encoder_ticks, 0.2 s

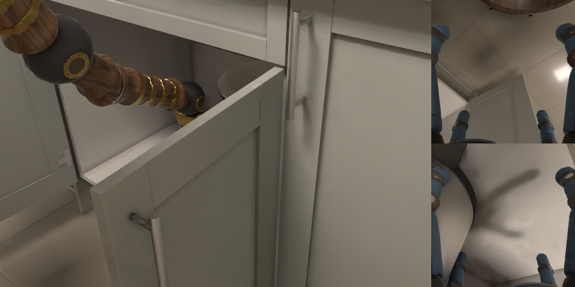R joints 19 33 32 30 -14 -50 -92, 663 -562 86, 19 -5 -98, 63 77 9, 195, tips 0 -109 179, 109 0 179, 0 109 179, -109 -7 179. L joints -22 -4 -15 116 0 -111 -1, 407 -12 343, 0 -2 -100, -80 60 -1, 195, tips 0 110 179, 110 0 179, 0 -110 179, -110 0 179. Torso joints 151. Camera -385 -564 866, 84 -4 -54, -7 -100 -4
2270,2424,2418,2388,1892,1481,1007,195,0,-109,179,109,0,179,0,109,179,-109,-7,179,1801,1999,1880,3367,2043,785,2038,195,0,110,179,110,0,179,0,-110,179,-110,0,179,151

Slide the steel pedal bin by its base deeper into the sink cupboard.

2225,2375,2427,2485,1920,1437,1015,195,0,-110,179,109,0,179,0,109,179,-109,-8,179,1802,1999,1880,3368,2043,785,2038,195,0,110,179,110,0,179,0,-110,179,-110,0,179,151
